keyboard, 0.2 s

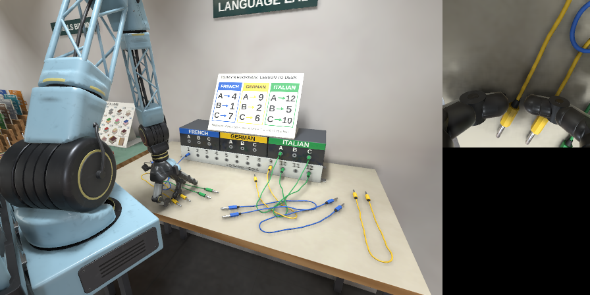R -205 497 728, 13 99 -2, 45 -4 89, 16, tips 0 -21 157, 30 124 158, 0 19 160, -30 125 157. Base. Camera 501, -1 36 93, 100 2 0

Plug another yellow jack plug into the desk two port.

> thumb 0 1 0 middle 0 -1 0
